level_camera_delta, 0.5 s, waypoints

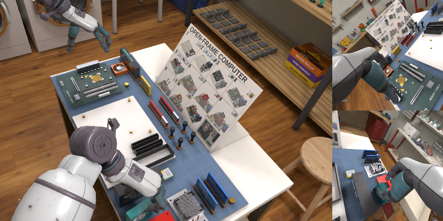R -1 793 376, 1 100 0, 94 -1 -34, 42, tips 21 26 153, 30 89 155, 6 89 155. L -247 749 973, 0 100 1, -99 0 -11, 119, tips 22 14 152, 30 -130 154, 6 -130 154. Camera 926, 6 75 66, 100 -8 0

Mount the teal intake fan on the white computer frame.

R495498487500562500501t500500500i500501500m500500500 L501499500500500500500
